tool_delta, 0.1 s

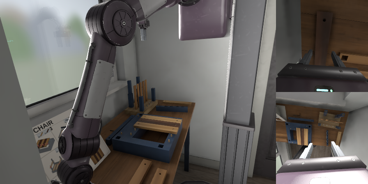R 43 -30 1199, 1 100 0, 23 0 97, 63. L -172 495 321, 0 100 0, 37 0 93, 65. Base. Camera 546, -2 29 96, 100 7 0

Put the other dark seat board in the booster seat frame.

R500500500 L500499502 B500500500
